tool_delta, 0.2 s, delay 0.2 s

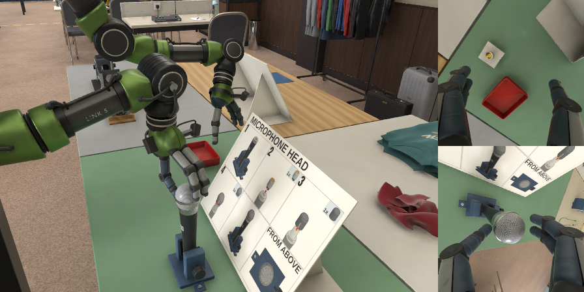R -59 425 604, 38 84 -39, 59 -55 -60, 64, tips 0 -41 145, 12 40 146, -12 40 147. L 30 487 1035, 15 99 -6, -51 2 -86, 126, tips 0 75 145, 12 -74 147, -12 -74 147. Base. Camera 632, 0 46 89, 100 -1 0

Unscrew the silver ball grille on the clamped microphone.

R502501501501431606501t500500500i500500500 L500500500 B500500500
